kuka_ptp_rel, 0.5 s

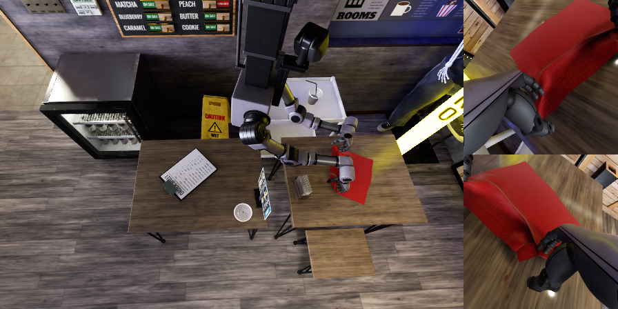R joints 35 -13 60 -7 -83 -1, 582 -135 791, -41 0 -91, 90 15 -41, 60, tips 15 9 124, 24 84 125, 5 84 125, -14 84 122, -36 84 110. L joints 34 -13 61 -7 -83 -1, 582 136 791, -41 0 -91, -90 15 40, 60, tips 15 -9 125, 24 -85 125, 5 -85 126, -14 -85 122, -36 -84 110. Torso joints 450. Base. Camera 87 -801 2200, -11 43 -90, 96 27 2

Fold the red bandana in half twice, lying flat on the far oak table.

R: PTP_REL {A1 1.07, A2 -0.96, A3 6.24, A4 -1.87, A5 5.04, A6 -1.27}
R: GRIP(59.9)
L: PTP_REL {A1 1.16, A2 -0.66, A3 6.08, A4 -1.55, A5 4.89, A6 -1.76}
L: GRIP(60.3)
